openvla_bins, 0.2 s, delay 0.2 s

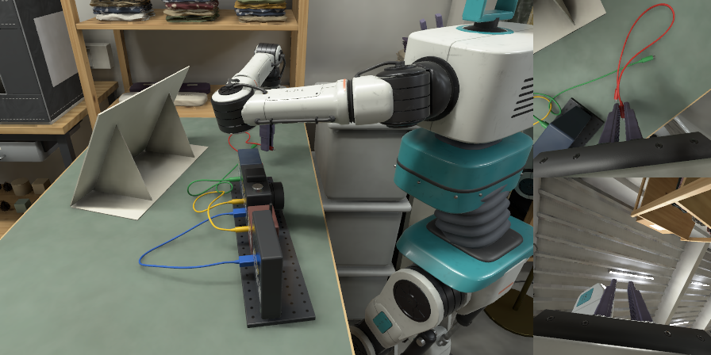R 421 -399 969, -38 -76 -52, -92 25 31, 26. L 1 -95 1118, -1 86 51, 55 -41 72, 11. Base. Camera 549, 1 -86 -51

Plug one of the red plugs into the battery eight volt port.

128 128 128 128 128 128 52 103 106 109 124 112 121 1 128 128 128
